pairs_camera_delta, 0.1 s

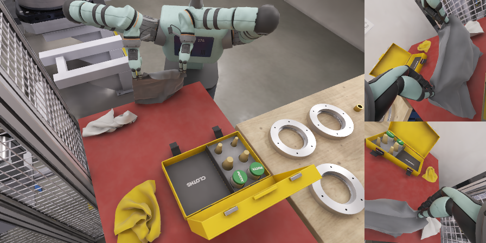R -170 -179 840, -3 48 88, 2 88 -48, 0, tips 11 34 106, 18 43 106, 3 42 107. L 3 -223 927, -3 59 81, 7 -81 59, 0, tips 15 -31 105, 18 -43 105, 4 -38 105. Base. Camera 792, 3 -59 -81

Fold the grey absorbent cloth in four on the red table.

R: position x=+8 y=+30 z=+8 rotation rx=-1.5 ry=-0.6 rz=-0.9 thumb thumb_x=+6 thumb_y=+34 thumb_z=-16 index index_x=-2 index_y=-21 index_z=-11 middle middle_x=+1 middle_y=-13 middle_z=-7 | L: position x=+8 y=+26 z=+6 rotation rx=+0.1 ry=-0.8 rz=-1.2 thumb thumb_x=+1 thumb_y=-30 thumb_z=-15 index index_x=-1 index_y=+18 index_z=-9 middle middle_x=+1 middle_y=+9 middle_z=-5 | base forward=+0 left=+0 turn_left=+0.0
